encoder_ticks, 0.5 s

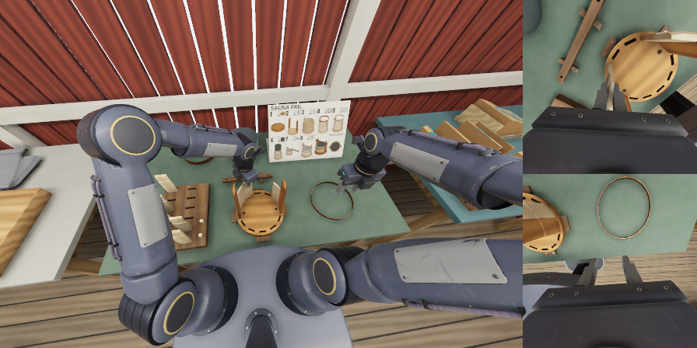R joints 0 -6 -15 122 -24 61 -4, 298 -336 259, 0 0 -100, 0 -100 0, 45. L joints -23 47 8 98 -31 50 -8, 438 1 147, 1 0 -100, -86 -50 0, 9. Torso joints 528. Base. Camera 44 -10 771, 57 -7 -82, -13 -99 0
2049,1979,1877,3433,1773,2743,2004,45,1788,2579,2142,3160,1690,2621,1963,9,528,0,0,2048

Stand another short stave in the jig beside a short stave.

2049,1979,1877,3433,1773,2743,2004,45,1789,2592,2137,3162,1685,2605,1967,26,528,0,0,2048
